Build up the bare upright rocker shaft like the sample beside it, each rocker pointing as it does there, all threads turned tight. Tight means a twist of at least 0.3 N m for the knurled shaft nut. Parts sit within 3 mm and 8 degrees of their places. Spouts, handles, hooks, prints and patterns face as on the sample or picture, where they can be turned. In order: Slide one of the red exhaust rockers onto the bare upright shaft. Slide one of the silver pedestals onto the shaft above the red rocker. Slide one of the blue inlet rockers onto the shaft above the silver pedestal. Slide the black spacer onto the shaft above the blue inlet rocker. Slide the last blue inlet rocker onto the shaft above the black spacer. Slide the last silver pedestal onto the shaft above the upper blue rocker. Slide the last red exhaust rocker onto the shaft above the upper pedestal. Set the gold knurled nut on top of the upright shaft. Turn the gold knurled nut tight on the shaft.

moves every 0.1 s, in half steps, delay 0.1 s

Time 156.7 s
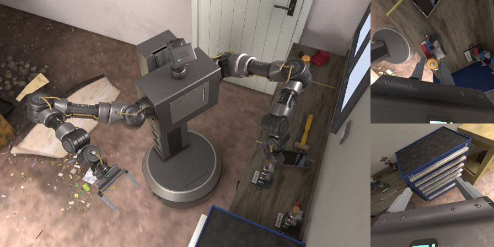C557 R433806359564553443431506428110e344767442 L583840410500600500543500409034e604754467

L500500500500390500500e498498501
L502500499500404500500
L500498500500424500500e498498501
L498500501500458500500
L501500502500484500500
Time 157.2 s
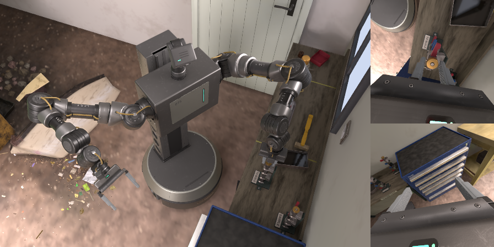C557 R433806359564552443431506428110e344767442 L583840410500600500595500470034e604754467

hold
hold
L500500500500528500487
L500500500500558500500
L500500500500586500500
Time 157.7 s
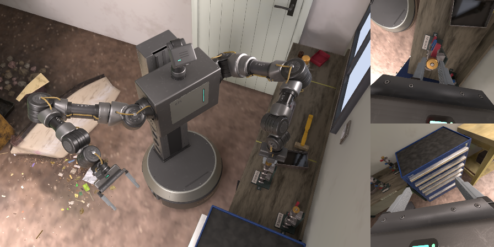C557 R433806359564552443431506428110e344767442 L583840410500600500592500461028e604754467

L500500500500602500500e487480501
L500500500500610500500
L500500500500612500500
L500500500500612500500e485480500
L500500500500614500500
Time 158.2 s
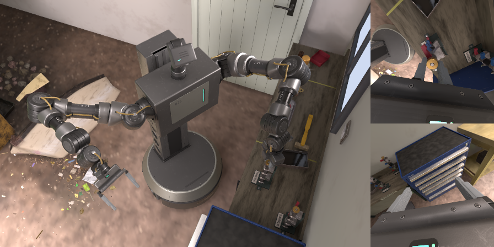C557 R433806359564552443431506428110e344767442 L583840410500600500534500406027e602750467

L500498500500614500500
L500498500500612500500
L500498500500612500500e493494499
L500498500500612500500
L500498500500614500500e499500498
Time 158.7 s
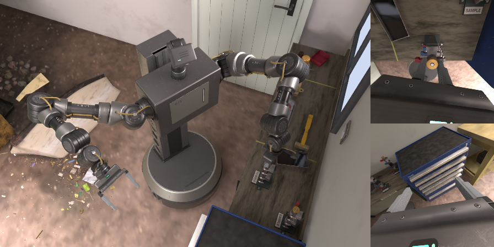C557 R433806359564552443431506428110e344767442 L583840410499600500430500428027e598746467

L500498500500612500500
L500498500500612500500e502502499
L500498500500612500500
L500498500500614500500e500500500
L500498500500612500500
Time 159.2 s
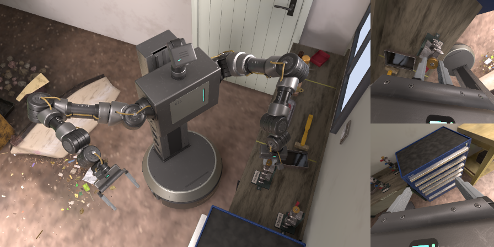C557 R433806359564553443431506428110e344767442 L583840410500600500402500521027e598745467

L500498500500614500500e503502501
L500500500500490500500e500500500
L500500500500446500500
hold
hold
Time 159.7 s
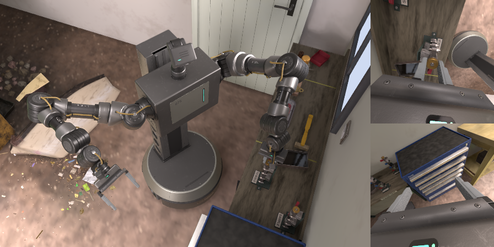C557 R433806359564552443431506428110e344767442 L583840410500600501411500546027e598745467

hold
L500500500500510500490
L499500498500522500500
L499500498500530500500e504506500
L499500498500530500500
L499500498500524500500e509508500
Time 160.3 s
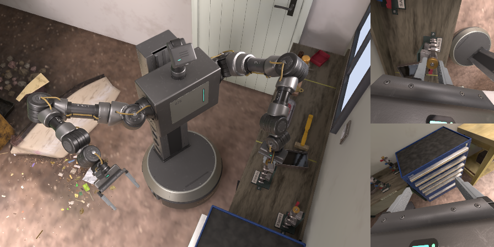C557 R433806359564552443431506428110e344767442 L583840410500600500417500556027e598745467

L499500498498518501500
L499500498498514501500
L500500500500514500500
L500500500500514500500
L499500498500514500500
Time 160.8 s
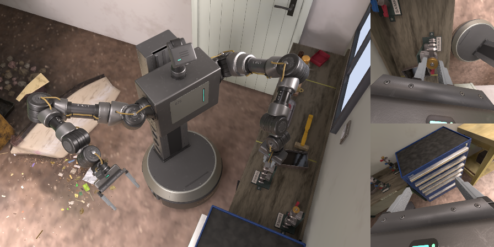C557 R433806359564552443431506428110e344767442 L583840410500600500424500566027e599746467

L500500500500500500500
hold
hold
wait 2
L500500500500500500500
L500500500498506501500
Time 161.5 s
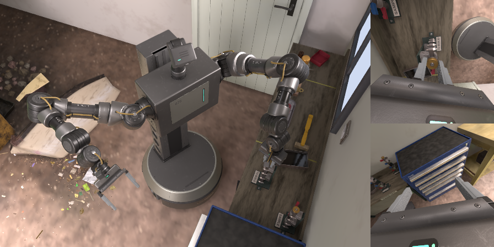C557 R433806359564552443431506428110e344767442 L583840410500600500427500568027e599746467

L500500500498510501500
L500500500500512500500
hold
hold
L500500500500506500528
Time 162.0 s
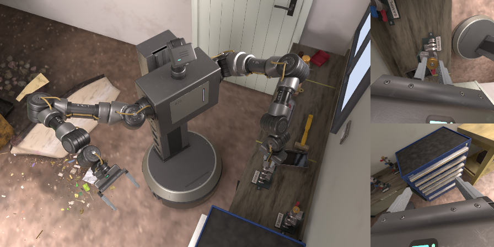C557 R433806359564552443431506428110e344766442 L583840410500600500430500571027e599746467

hold
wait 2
L500500500500500500500
hold
L500498500
L500486500
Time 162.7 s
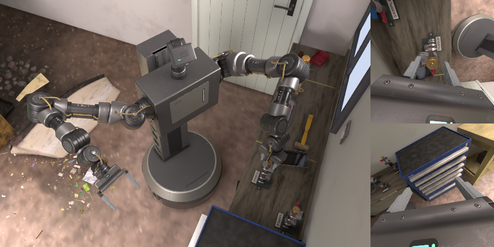C557 R433806359564552443431506428110e344766442 L583840410500600500431500573055e599746467

L500470500
L499454503
L498442505
L496434515
L491432526
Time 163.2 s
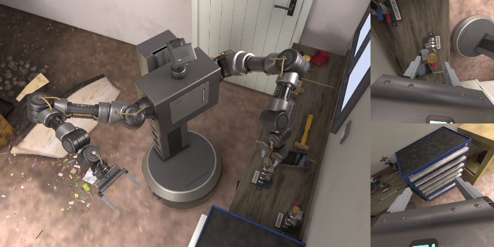C557 R433806359564552443431506428110e344766442 L583832411500600500431500573055e597741470

L486432537
L484434544
L486450537
L491468524
L496484511
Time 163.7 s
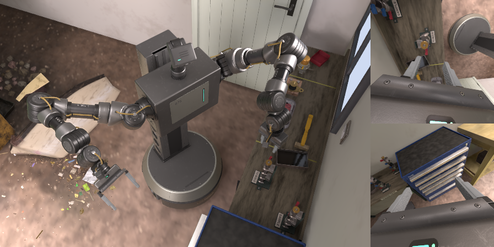C557 R433806359564552443431506428110e344767442 L580815419500600500431501573055e595731480

hold
L501498502
hold
hold
hold
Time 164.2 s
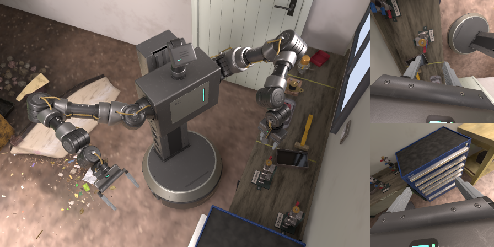C557 R433806359564552443431506428110e344767442 L579813421500600500431500573055e595730482

hold
hold
hold
hold
hold
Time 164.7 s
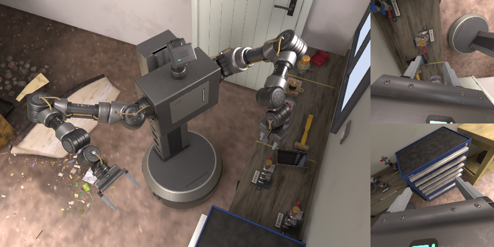C557 R433806359564552443431506428110e344766442 L580813421500600500431500573055e595730482

hold
hold
hold
hold
hold
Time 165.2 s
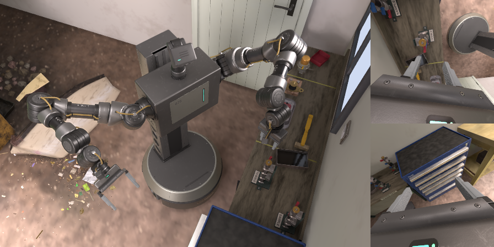C557 R433806359564552443431506428110e344766442 L580813421500600500431500573055e595730482

done
